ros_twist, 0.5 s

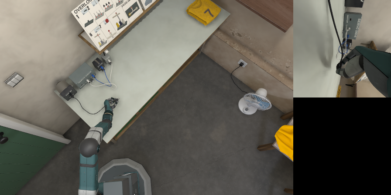R -69 -662 44, -61 -53 -58, 56 -81 15, 2, tips 14 35 124, 16 59 126, 7 44 65. Base. Camera -287 -170 1583, -1 -31 -95, -100 8 -2

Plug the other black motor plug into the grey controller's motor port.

twist: {linear: {x: 0.053, y: 0.008, z: 0.082}, angular: {x: 0.00, y: 0.00, z: 0.09}}
gripper: {position: 0.000}
thumb: {thumb_x: 0.000, thumb_y: 0.000, thumb_z: 0.000}
index: {index_x: 0.000, index_y: 0.000, index_z: 0.000}
middle: {middle_x: 0.000, middle_y: 0.000, middle_z: 0.000}
cmd_vel: {linear: {x: 0.000, y: 0.000}, angular: {z: 0.000}}
